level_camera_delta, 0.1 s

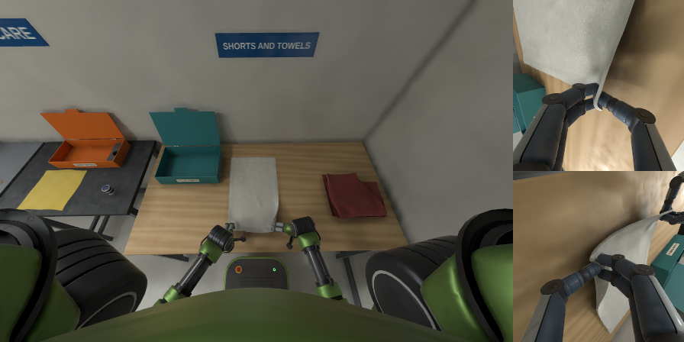R 101 898 215, -60 76 25, -76 -64 12, 0, tips 0 -5 141, 12 7 144, -12 5 144. L -128 897 210, 2 78 62, 3 62 -79, 0, tips 0 4 141, 12 -7 144, -12 -5 144. Base. Head 0 58. Camera 938, 0 85 53, 100 0 0

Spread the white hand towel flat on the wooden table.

R500501499500499499500t500519489i500484492m500485492 L500501498t500481489i500518491m500516492
